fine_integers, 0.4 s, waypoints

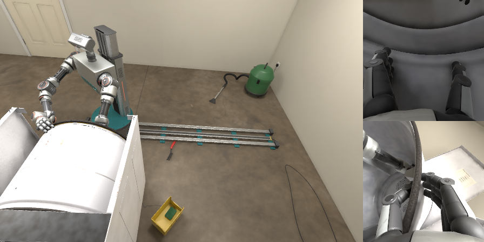R 586 360 775, -1 97 24, 36 -22 91, 9, tips 0 -22 146, 23 -6 140, 0 5 144, -23 4 144. L 711 870 769, 69 63 34, -57 77 -27, 126, tips 0 73 146, 23 -74 147, 0 -74 147, -23 -75 146. Base. Camera 656 1454 1725, -55 -43 -72, -67 74 8
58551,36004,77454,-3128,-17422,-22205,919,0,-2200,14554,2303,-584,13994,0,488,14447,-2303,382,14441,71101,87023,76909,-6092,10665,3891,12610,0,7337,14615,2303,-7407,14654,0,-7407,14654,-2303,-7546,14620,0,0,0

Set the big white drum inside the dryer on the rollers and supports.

58507,35918,77574,-3042,-17398,-22148,1425,0,-2544,14557,2303,-439,13996,0,730,14457,-2303,621,14451,69329,85611,75049,-6002,10716,3923,12610,0,8076,14256,2303,-7408,14653,0,-7408,14653,-2303,-8747,13993,1,0,-4
